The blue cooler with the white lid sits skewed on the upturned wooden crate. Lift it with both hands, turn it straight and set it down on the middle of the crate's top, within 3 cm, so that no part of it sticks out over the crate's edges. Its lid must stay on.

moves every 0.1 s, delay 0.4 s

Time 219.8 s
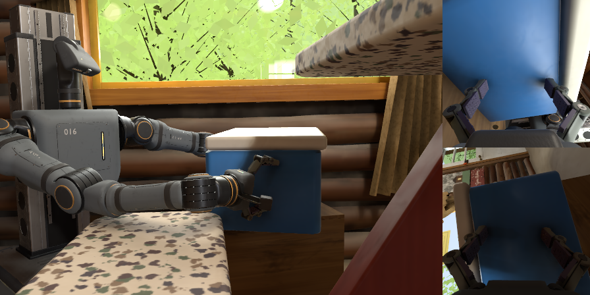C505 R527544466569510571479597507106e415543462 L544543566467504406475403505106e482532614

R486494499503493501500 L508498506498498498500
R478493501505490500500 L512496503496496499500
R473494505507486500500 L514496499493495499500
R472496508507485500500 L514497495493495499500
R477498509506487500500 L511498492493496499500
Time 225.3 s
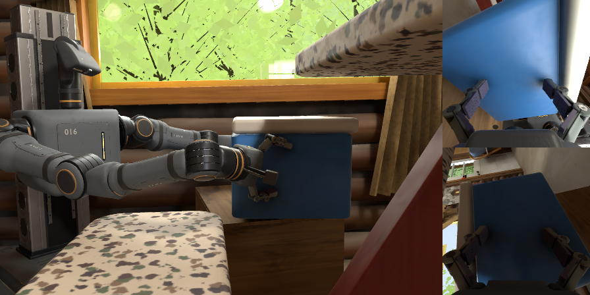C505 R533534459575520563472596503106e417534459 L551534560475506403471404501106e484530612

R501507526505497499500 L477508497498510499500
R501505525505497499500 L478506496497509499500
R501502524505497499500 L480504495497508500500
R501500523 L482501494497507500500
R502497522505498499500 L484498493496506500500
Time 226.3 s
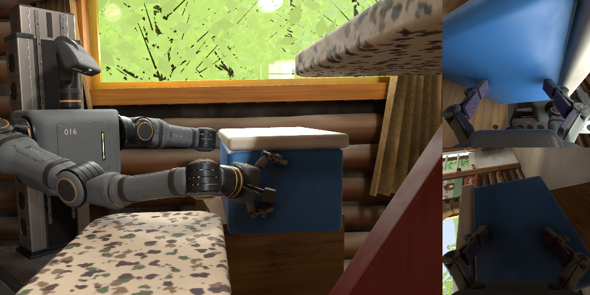C505 R531544463572521566472596500106e417539461 L539543566458515411470405498106e481527615

R502496511 L494497495
R500497503504500500500 L497498503495502500500
R497497491501500500500 L503500510495498500500
R493495476496501501500 L508500516495494499500
R483492461489500503500 L514486518493491499500
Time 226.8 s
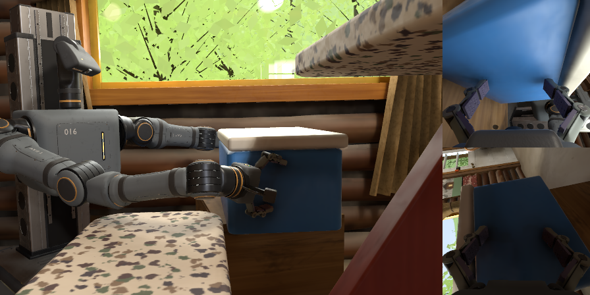C505 R531544464572521567472596500106e417539461 L538543567457515411470405498106e481526616

R479490461487499504500 L514474514492492498500
R483491474491499503500 L509476507494495499500
hold
R497499498499500501500
hold
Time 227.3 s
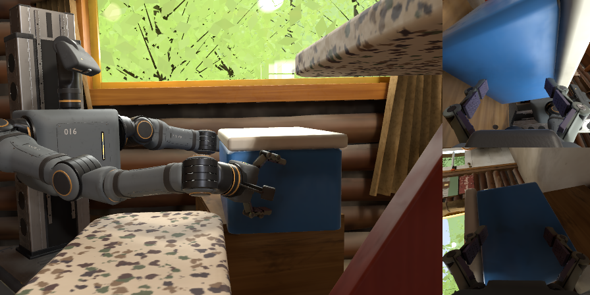C505 R528543456570526566470595493106e416535457 L542542572464510407469405502106e482530614

hold
R497498498499500500500 L499496500
R491495488495499502500 L503486501499498499500
R483492475491498504500 L509473502499495499500
R474488464486497506500 L514460502503492500500
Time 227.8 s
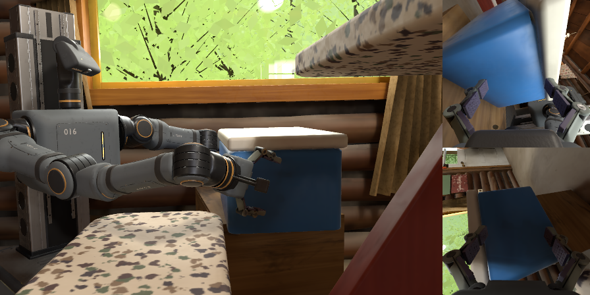C505 R525541451569532565468594488106e415534454 L544537573467506406468405505106e483529613

R467487458484495508500 L518453500509491502500
R462486455482495509500 L521452499515488503500
R457485452480496509500 L524458499521484505500
R454486452478499507500 L527465501525480506500
R454488457478503503500 L528470505524477507500
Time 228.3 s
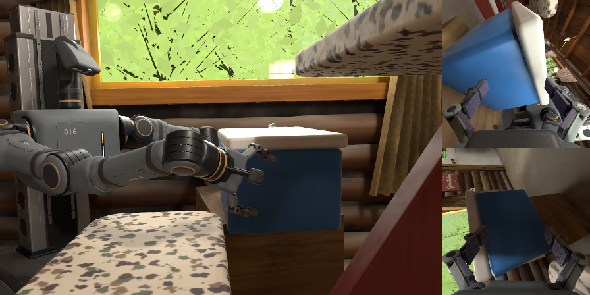C505 R520540444567540563465591479106e414530451 L547531574471507405468405503106e484527613

R456493464479507499500 L530473507520476506500
R455495469480510496500 L531472507517474506500
R451498469481512494500 L536461502513471506500
R449500467483514494500 L538449492510470507500
R454502462486513495500 L532441475506476506500
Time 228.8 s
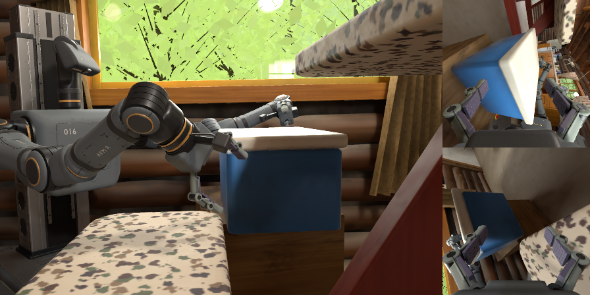C505 R501534423560565546457575451106e410527443 L559513575494537407480408465106e488520608

R462503458489512496500 L521438458504483504500
R471503456491509497500 L509440446504490502500
R477503458493508498500 L500443441506494501500
R481503462495507498500 L494446438508494500500
R483502467495507498500 L489449437510492499500
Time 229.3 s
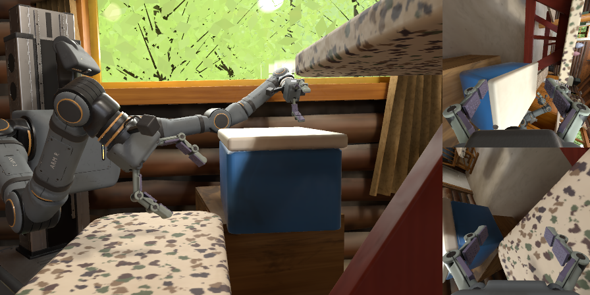C505 R482533408572568516452565441106e399548441 L573495571522552417507415448106e494508595

R485502473495506498500 L486452436512488498500
R487501480496505499500 L484457434513484498500
R490501486497504499500 L482462432512480497500
R493500491498503499500 L480469430510477496500
L477477429508476495500
